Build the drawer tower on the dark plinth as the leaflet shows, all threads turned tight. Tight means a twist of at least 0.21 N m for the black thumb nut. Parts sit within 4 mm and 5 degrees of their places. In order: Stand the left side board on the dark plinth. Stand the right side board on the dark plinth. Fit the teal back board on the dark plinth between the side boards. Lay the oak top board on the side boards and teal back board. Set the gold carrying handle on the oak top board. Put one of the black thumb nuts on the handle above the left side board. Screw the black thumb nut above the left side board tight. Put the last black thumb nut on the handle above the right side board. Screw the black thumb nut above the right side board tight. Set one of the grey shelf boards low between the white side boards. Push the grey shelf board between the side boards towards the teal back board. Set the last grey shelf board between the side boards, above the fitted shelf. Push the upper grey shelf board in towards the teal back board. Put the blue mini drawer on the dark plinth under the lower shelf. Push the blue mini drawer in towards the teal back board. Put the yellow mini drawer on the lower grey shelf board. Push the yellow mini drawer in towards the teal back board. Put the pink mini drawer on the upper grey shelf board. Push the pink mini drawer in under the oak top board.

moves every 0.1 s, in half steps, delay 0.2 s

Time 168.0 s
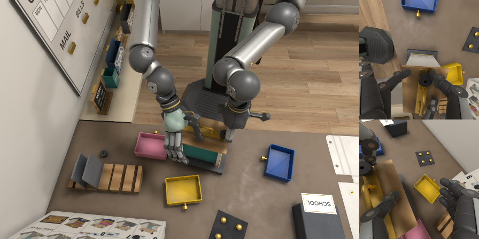C559 R501667324535578448440476424087t500447645i523552647m500552647r477552646e472596436 L532668340500600499472499404042t500534646i523400631m500474646r477397629e572614409

L475500443t500492498
L502500456t500496499
L532500485t500499500
R498526506 L549500485m500504500
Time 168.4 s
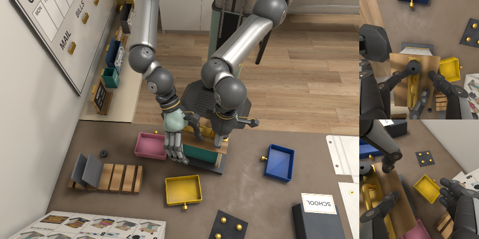C559 R501667324535578447440475424087t500447645i523552647m500552647r477552646e472597436 L526668334500600501471501404039t500527644i523400631m500470647r477397629e562606407

L552500484
L547500516t500501500m500509499
L532500556m500510498e575560521
L497502552m500503499
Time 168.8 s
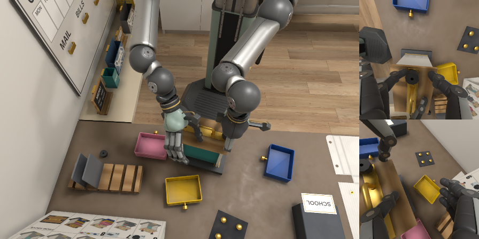C559 R501667324535578447440476424087t500447645i523552647m500552647r477552646e472596436 L536668333500600500471500404038t500528645i523400631m500472647r477397629e570610407

L464502527m500499500
R498524506 L447500520
L447500520t500496500
L459500484t500492499
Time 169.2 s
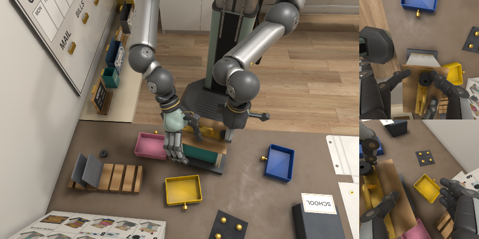C559 R501667324535578448440476423087t500447645i523552647m500552647r477552646e472596435 L532668340500600499472499404042t500535645i523400631m500474646r477397629e572614410

R500524506 L477500444t500491499
L504500457t500497500
L533500483
L550500483t500501500
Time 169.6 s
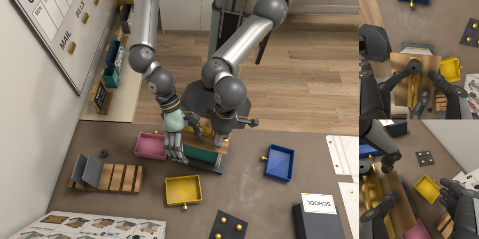C559 R501667324535578448440476424088t500446645i523552647m500552647r477552646e472596436 L526668334500600501471501404037t500527645i523400631m500472647r477397629e562606407

L552500482m500504500
L547500516m500509499
L531498557m500510498
L496502554m500503499
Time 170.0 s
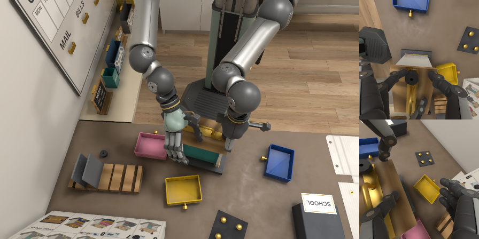C559 R501667324535578447440475424087t500447645i523552647m500552647r477552646e472597436 L536668333500600500471500404038t500528645i523400631m500472647r477397629e570611407

L464502525m500499500
L447500520
Rt500495500 L446500522
L458502486t500493499
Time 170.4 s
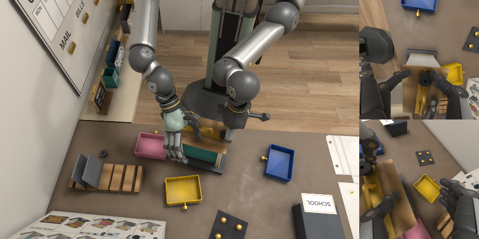C559 R501667324535578448440475424087t500447645i523552647m500552647r477552646e472596436 L532668340500600499472499404042t500534646i523400631m500474646r477397629e572614409

L477500444t500492499
Rt500496501 L503498454t500497499
L533500483t500499500
L551500486m500503500
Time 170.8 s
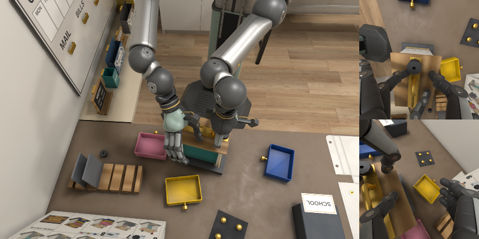C559 R501667324535578447440475424088t500446645i523552647m500552647r477552646e472596436 L526668334500600501471501404039t500528645i523399631m500471647r477397629e561605407

R496526509 L550500477t500501500
L532500478m500509499
Rt500496500 Lm500511498
Lm500509498
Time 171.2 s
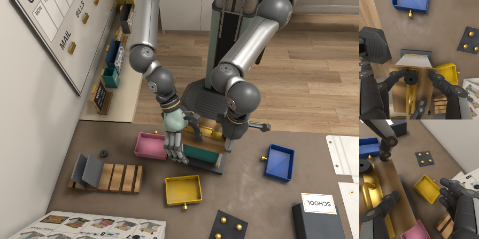C559 R501667324534578447440475424087t500447646i523552647m500552647r477552646e472597436 L535668330500600500471500404041t500528645i523399631m500469647r477397629e566607406

L500498500m500508498
Rt500495499 Lm500508498
R500526504
L508498512
